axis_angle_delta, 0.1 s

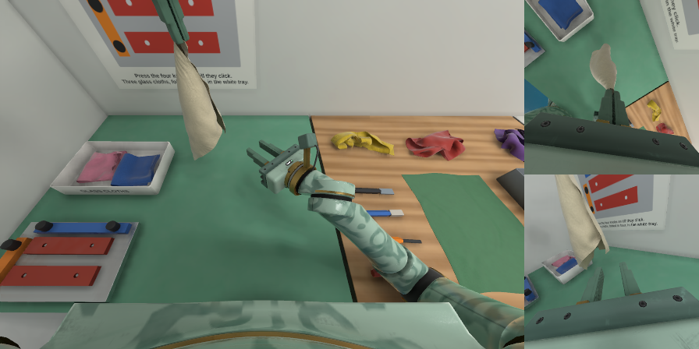R 468 11 971, 74 65 -16, 66 -75 1, 30. L 527 139 1189, 12 -7 -99, 68 -72 13, 2. Base. Head 0 55. Camera 168 0 1291, 57 0 -82, 0 -100 0

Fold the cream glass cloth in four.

right position: 0.0 0.0 0.0; rotation: 0.39 0.52 0.77 0.2
left position: 0.0 0.0 0.0; rotation: 0.29 0.27 -0.92 0.1; gripper: 0.4
base: 0.0 0.0 0.0
head: -0.1 0.1
